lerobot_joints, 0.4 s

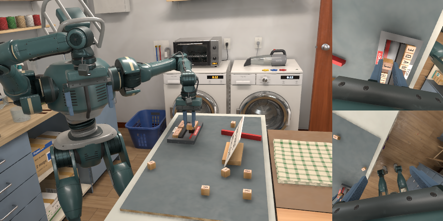R joints 126 13 -103 71 -56 98 -124, 479 -44 1174, 0 0 -100, 0 -100 0, 110. L joints 81 109 -85 134 90 -85 -18, 245 420 936, -1 -1 -100, -67 -74 1, 25. Torso joints 379. Base. Camera 1383 -195 1456, -86 38 -33, 42 90 -7
{"right_j1.pos": 126.1, "right_j2.pos": 13.1, "right_j3.pos": -103.2, "right_j4.pos": 71.0, "right_j5.pos": -55.6, "right_j6.pos": 97.8, "right_j7.pos": -123.8, "right_grip.pos": 100, "left_j1.pos": 80.5, "left_j2.pos": 109.5, "left_j3.pos": -84.6, "left_j4.pos": 133.9, "left_j5.pos": 90.5, "left_j6.pos": -85.5, "left_j7.pos": -17.6, "left_grip.pos": 23, "t1.pos": 378.6, "forward.pos": 0.0, "left.pos": 0.0, "turn_left.pos": 0.0}

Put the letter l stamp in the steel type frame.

{"right_j1.pos": 126.1, "right_j2.pos": 13.1, "right_j3.pos": -103.2, "right_j4.pos": 71.0, "right_j5.pos": -55.6, "right_j6.pos": 97.8, "right_j7.pos": -123.8, "right_grip.pos": 100, "left_j1.pos": 78.1, "left_j2.pos": 111.7, "left_j3.pos": -88.5, "left_j4.pos": 133.4, "left_j5.pos": 87.3, "left_j6.pos": -80.4, "left_j7.pos": -20.0, "left_grip.pos": 17, "t1.pos": 378.6, "forward.pos": 0.0, "left.pos": 0.0, "turn_left.pos": 0.0}
